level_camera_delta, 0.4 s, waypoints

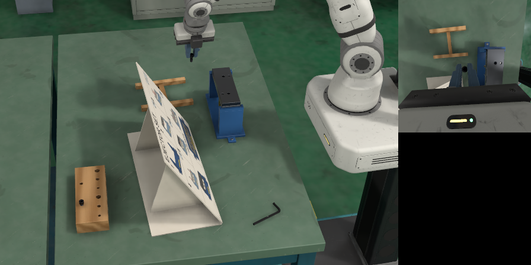R -10 1131 1659, -7 95 30, 97 0 22, 12. Base. Camera 2195, 1 66 75, 100 -1 0

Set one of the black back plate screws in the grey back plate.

R586539514500533499488 B500500500
